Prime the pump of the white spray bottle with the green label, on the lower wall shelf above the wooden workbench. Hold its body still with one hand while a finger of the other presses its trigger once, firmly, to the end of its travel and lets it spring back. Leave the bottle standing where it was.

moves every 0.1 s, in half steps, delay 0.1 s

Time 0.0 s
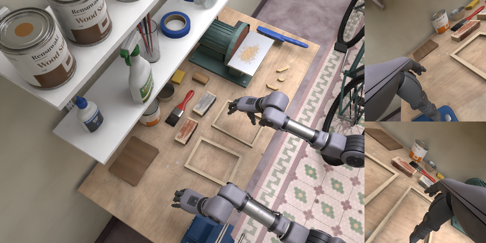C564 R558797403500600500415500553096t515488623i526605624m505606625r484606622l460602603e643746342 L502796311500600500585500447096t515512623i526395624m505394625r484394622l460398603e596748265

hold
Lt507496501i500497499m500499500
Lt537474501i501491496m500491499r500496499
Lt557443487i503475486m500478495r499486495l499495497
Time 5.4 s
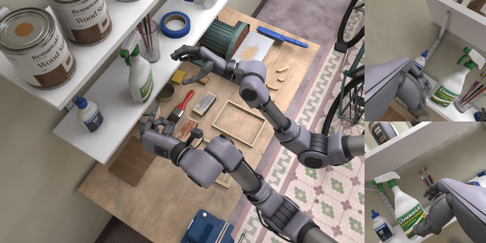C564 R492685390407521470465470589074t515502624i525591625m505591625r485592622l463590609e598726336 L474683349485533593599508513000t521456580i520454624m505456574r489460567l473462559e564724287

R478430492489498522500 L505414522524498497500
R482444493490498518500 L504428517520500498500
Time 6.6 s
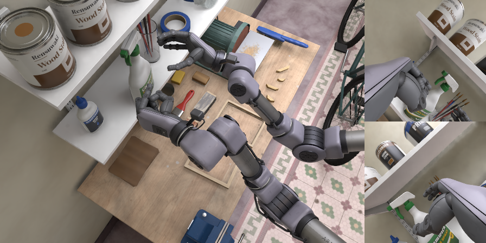C564 R483668388405500468469473591074t515502624i525591625m505591625r485592622l463590609e591716338 L473662355484515598599502516000t521456580i520454624m505456574r489460567l473462559e561714293

R453500502497502500500 L476502516500498500500
R452502498497502500500 L472502521
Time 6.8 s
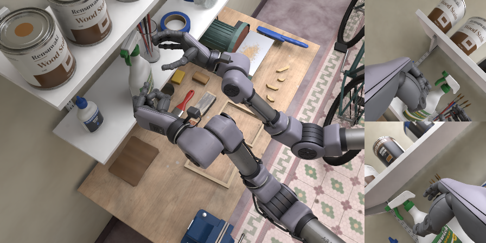C564 R478668389405501469470474592074t515502624i525591625m505591625r485592622l463590609e589713339 L471662357484515598599502516000t521456580i520454624m505456574r489460567l473462559e559713293

R451502496498504499500t500504500i500498500m500498500r500498500l500498501 L469502524501498498500
R455502494498504499500t500507500i499494500m500495500r500495500l501495501 L468500525501496498500
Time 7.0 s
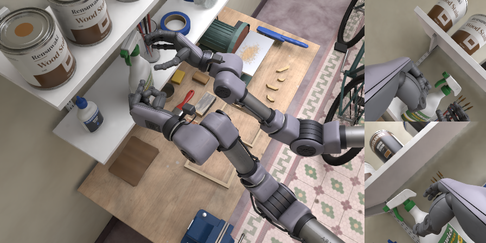C564 R473668389405500469470475592074t515502624i525591625m505591625r485592622l463590609e587709340 L468662359483515597599502517000t521456580i520454624m505456574r489460567l473462559e557711293

R461500490497502500500t500510500i499491500m500492500r501492500l502492501 L471502525
R470500493t500511500i499490500m500490500r501490500l502491500 L474500525500498500500
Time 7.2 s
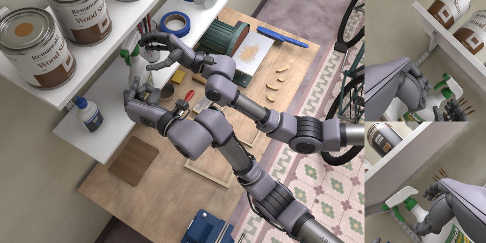C564 R468668388404500471471476593068t515506624i524588625m505589625r485590622l463588609e585705341 L464662362482514597598501518000t521456580i520454624m505456574r489460567l473462559e555709293

R481500494498502499500t500511500i499490500m500489500r501490500l502491500 L478500520500498500500
R491500498t500511500i499490500m500489500r501490500l502491500 L481500516500498500500
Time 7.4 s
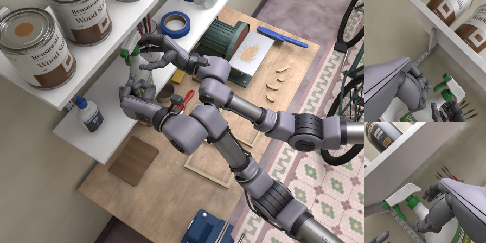C564 R464668387404500471472476593055t515512624i524581625m505582625r486583622l465581610e583701341 L461663365481514597598501519000t521456580i520454624m505456574r489460567l473462559e554706294

Rt500509500i499489500m500489500r501490500l502490500 L486502514500498500500
Rt500509500i499489500m500490500r501489500l502490500 L490500512
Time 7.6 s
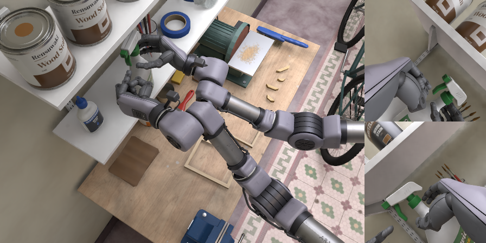C564 R463668387404500472472477593041t515519624i523575625m505575625r487577622l466575610e583700341 L459663367481514597598501519000t521456580i520454624m505456574r489460567l473462559e552704294

Rt500507500i500495500m500495500r500495500l501496500 L492500509
Rt500499500i500499500m500499500r500495500l501496500
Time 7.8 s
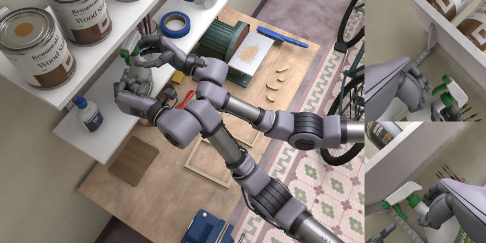C564 R463668387404500472472477593030t515523624i522568626m505568625r487570622l467569610e583700341 L458663368480514597598501520000t521456580i520454624m505456574r489460567l473462559e552703294

Rt501514496i499492497m500497498r500495500l500498499
Rt503529490i499484495m500493497l500497499
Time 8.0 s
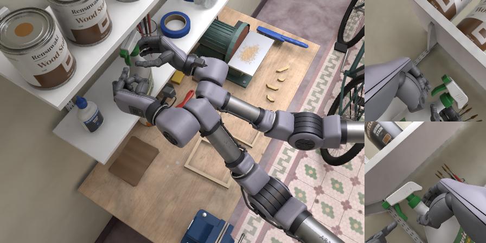C564 R463668387404500472472477593029t515523625i522568626m505567625r487567622l468568610e583700341 L457663368480514597598502520000t521456580i520454624m505456574r489460567l473462559e551702294

Rt504540482i498479492m500490496r500494498l500497499
Rm500492497r501492497l500498500
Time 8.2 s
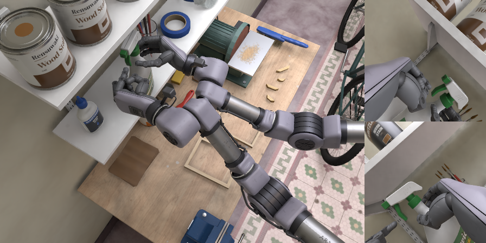C564 R463668387404500472472477593026t516525624i522566625m505564624r488566622l468567609e583700341 L457663368480514597598502520000t521456580i520454624m505456574r489460567l473462559e551702294

Rt504540482i498477492m500490497l500498500
Rr501493498l500498500
Rl500498500
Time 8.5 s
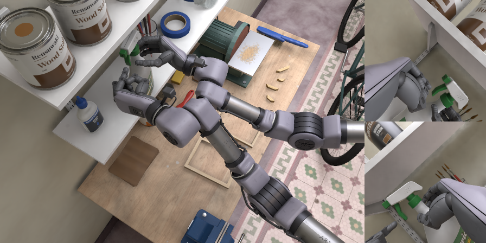C564 R463668387404500472472477593024t516526624i522566625m505564624r488565622l468567609e583700341 L457663368480514597598501520000t521456580i520454624m505456574r489460567l473462559e551702294

Rl500498500
hold
L500500503
L499500507
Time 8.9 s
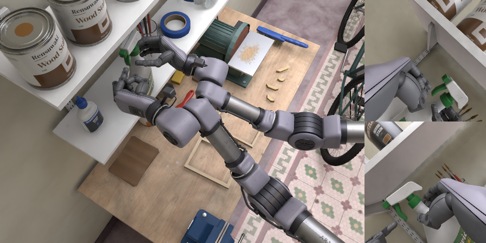C564 R463668387404500472472477593024t516526624i522566625m505563624r488565622l468566609e583700341 L457663368480514597598501520000t521456580i520454624m505456574r489460567l473462559e551702294

Rl499497500 L501500511
L503500515
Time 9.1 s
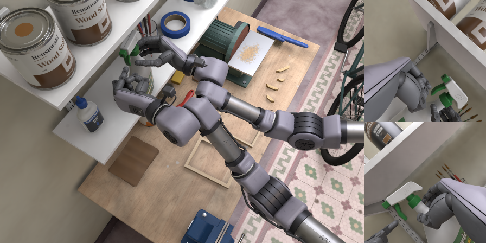C564 R463668387404500472472477593024t516526624i522566625m505563624r488565622l468566609e583700341 L457663369480514597598502520000t521456580i520454624m505456574r489460567l473462559e551701294

L504500517
Rl499497499 L506502518500502500500
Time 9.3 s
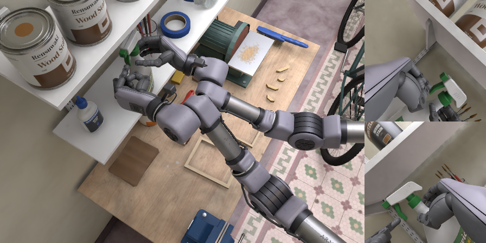C564 R463668387404500472472477593024t516526624i522566625m505563624r488565622l468566610e583700341 L458663371480514597598501520000t521456580i520454624m505456574r489460567l473462559e552701295

R498500499l499497499 L506502518
Rl499497500 L507502519
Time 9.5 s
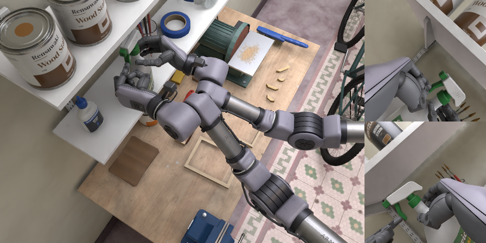C564 R463668387404500472472477593024t516526624i522566625m505564625r488565622l468566609e583700341 L458663373481514597598502519000t521456580i520454624m505456574r489460567l473462559e552700296

Rt503540482l499499500 L508504522500502500500
R498502493i498476491m500490496l499498500 L509504523i500499501
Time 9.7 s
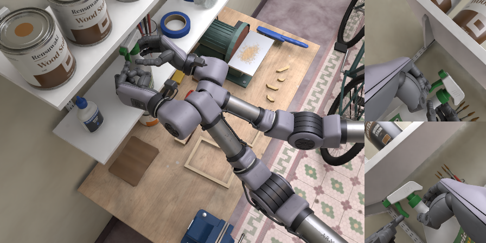C564 R463668388404500472473477593024t517527624i522567626m505564625r488565622l468566609e583700341 L459663374481514597598502519000t521456580i520453624m505456574r489460567l473462559e552699296

Rt502539482l499498500 L508504522501502498500
R496502489500498500500r501492497l499498500 L507504519
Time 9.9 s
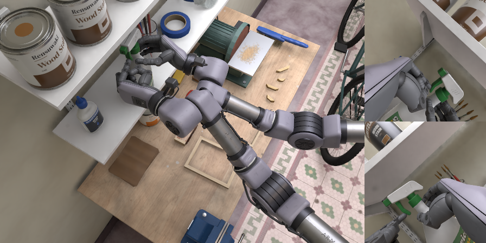C564 R463668388404500472473477593024t517527624i522568626m505564625r488565622l468566609e583700342 L459663376481514597598502519000t521456580i520452625m505456574r489460567l473462559e553699297

Ri498474490l499497500 L506502515500502500500i500501500
Rm500489495l499497499
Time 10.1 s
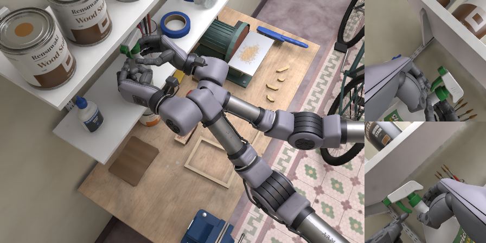C564 R463668388404500472473477593024t517528624i522568626m505565625r488566622l468566610e583700341 L459664377481514597598501519000t521456580i521451625m505456574r489460567l473462559e553698297

Rl499497499 L504498511
R495502490l499498500 Li500502499
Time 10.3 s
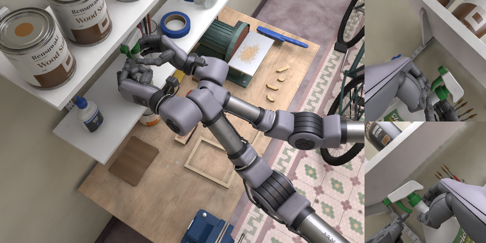C564 R463668388404500472473477594024t517527624i522568626m505565625r488565622l468565609e583700341 L459664377481514597598501519000t521456580i521451625m505456574r489460567l473462559e553698297

Rl498499500 Li500503499
Rt501538482r501493498l498499500 L503498505
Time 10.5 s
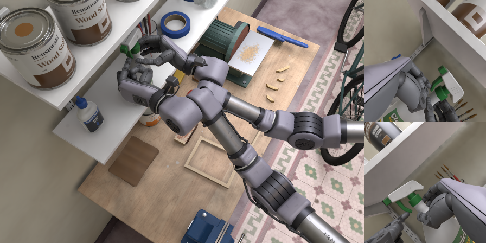C564 R463668388404500472473477594024t517528624i522568626m505565624r488565622l468565609e583700341 L459664377481514597598501519000t521456580i521451625m505456574r489460567l473462559e553698297

Rl498498500 L500498497
Rl498499500 L496496489i500504499
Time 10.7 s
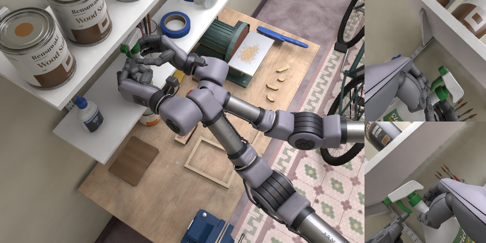C564 R463668388404500472473477594024t517528624i522568626m505565624r488565622l468565609e583700341 L459664377481514597598501519000t521456580i521451625m505456574r489460567l473462559e553698297

Rr501492497l498499500 L494496479
Rl498498500 L493496471
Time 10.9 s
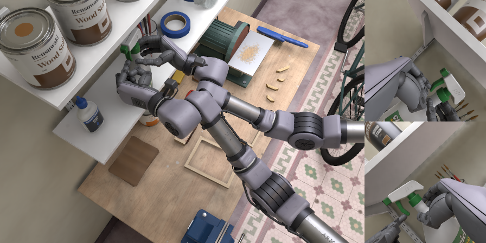C564 R463668387404500472473478594024t517527624i522568626m505564624r488565622l468565609e583700341 L459663374482514597598501518000t521456580i520452625m505456574r489460567l473462559e552699296

Rt500538483l498498500 L496496468i500504499
Rt500521493i499487496m500495498r500496499l499499500 L500498466i500502499
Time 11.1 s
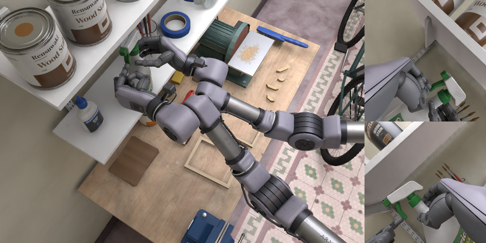C564 R463668386404500471472477593024t516527624i522567625m505564624r488565622l468565609e583700341 L458663371482514597598501518000t521456580i520454624m505456574r489460567l473462559e552701295

Rt501501500i500501500m500501500r500501500 L507500464i500499500
Rt501500500l500501500 L514500468500502500500i500499501
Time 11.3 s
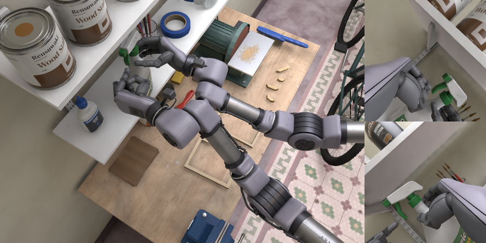C564 R463668386404500471472477593025t516526624i522567625m505564624r488565622l468565609e583700341 L458663367482514597598501518000t521457580i520456623m505456574r489460567l473462559e551702294

Ri500502500m500501500r500501500 L520500473t500499500
Rt499501499m500501500r500501500l500502500 L525500474498502499500i500498501
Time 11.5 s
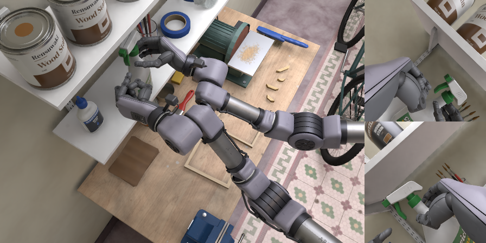C564 R463668386404500471472477593028t518524624i522568626m505565624r488566622l468566609e583700341 L460663364483514597598501517000t521456580i520455624m505456574r489460567l473462559e552705293

Rt499501499i500502500m500502500r500502500l500502500 L528500476i500498501
R506500502t499497499i500505500m500505500r500505500l499505500 L529498478500502500500
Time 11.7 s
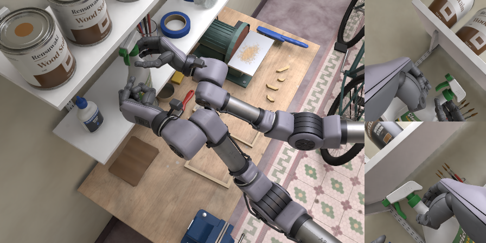C564 R463668386404500471472477593029t517524624i522569625m505566625r487567622l468567609e583700341 L463663361483515597599501517000t521456580i520454624m505456574r489460567l473462559e553708292

R516500506t498493500i501507500m500509501r499509500l498509500 L528500479
R528500508t498489500i501509500m500511501r499510500l498511500 L528500476500502500500
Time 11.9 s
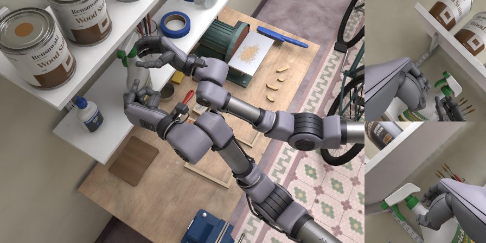C564 R464668387404500471472477593034t517522624i523573626m505569625r487570622l467570609e583700341 L466662358484514598599501516000t521456580i520453625m505456574r489460567l473462559e555710292

R539500510t499490501i501509500m500512501r499511500l498511500 L528502476
R551500511t499491501i501510500m500511500r499510500l498510500 L528500476500502500500
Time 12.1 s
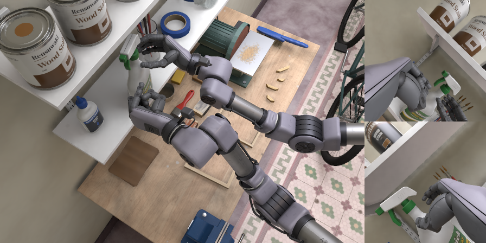C564 R467668388404500471472477593048t515515624i523578626m505577625r487577622l466578610e584703340 L469663356484514598599501516000t521456580i520453625m505456574r489460567l473462559e557713292

R558500512t500491501i501510500m500511500r499510500l498510499 L528500476
R559500514t500492500i501509500m500509500r499509500l498508499 L527500478498502499500
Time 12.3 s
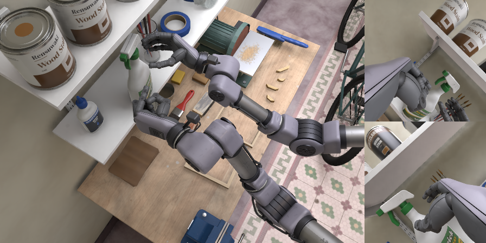C564 R473668389404500471472477593060t515509625i524585626m505584626r486584622l464585610e586708339 L473662353485514598599501515000t521456580i520453625m505456574r489460567l473462559e559715292

R561500512i500505500 L527500478
R558498509 L524500478500502500500
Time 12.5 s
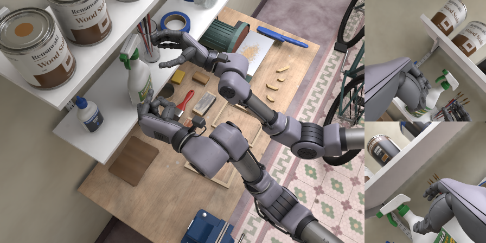C564 R480668391404500472472477593071t515504625i524591626m505590626r485590622l463590609e589713339 L476663351485515598599501515000t521456580i520453625m505456574r489460567l473462559e561716292

R553500508 L518500481
R543500508t500499500 L510500488
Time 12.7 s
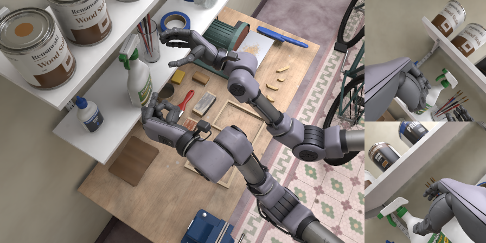C564 R486668392404500471472477593073t515503624i525591626m505591626r485591622l463591608e591717338 L478663348486515598599501514000t521456580i520453625m505456574r489460567l473462559e562718292

R532500506 L504500495
R519500503
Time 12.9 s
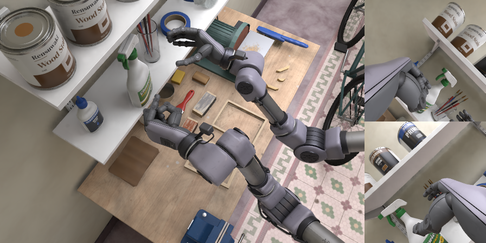C564 R491668392404500471472477593074t515502624i525591626m505591626r485591622l463591608e593720338 L479663347486515598599501514000t521456580i520453625m505456574r489460567l473462559e563718291

hold
R502500501
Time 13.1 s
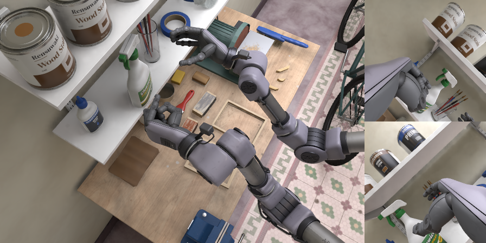C564 R492668393404500471472477593074t515502624i525591626m505591626r485591622l463591608e594721338 L479663347486515598599501514000t521456580i520453625m505456574r489460567l473462559e563718291

R500500500
hold
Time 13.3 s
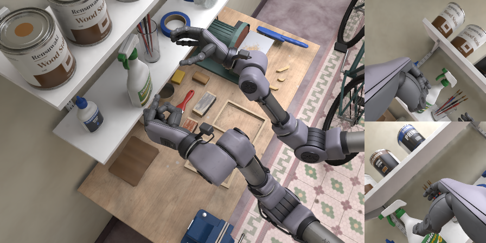C564 R492668393404500471472477593074t515502624i525591626m505591626r485591622l463591608e594721339 L479663347486515598599501514000t521456580i520453625m505456574r489460567l473462559e563718291

hold
hold
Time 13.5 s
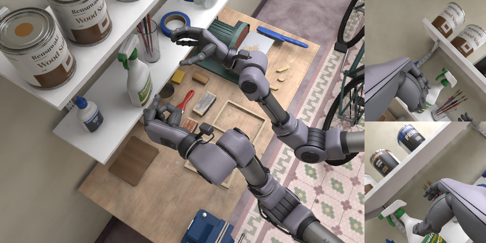C564 R492668393404500471472477593074t515502624i525591626m505591626r485591622l463591608e594721338 L479663347486515598599501514000t521456580i520453625m505456574r489460567l473462559e563718291

hold
hold
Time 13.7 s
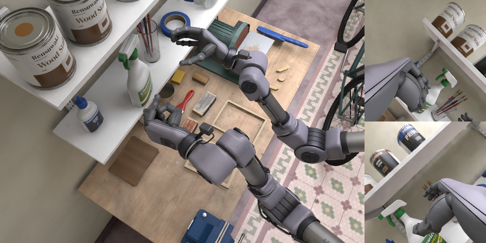C564 R492668393404500471472477593074t515502624i525591626m505591626r485591622l463591608e594722338 L479663347486515598599501514000t521456580i520453625m505456574r489460567l473462559e563718291

hold
hold
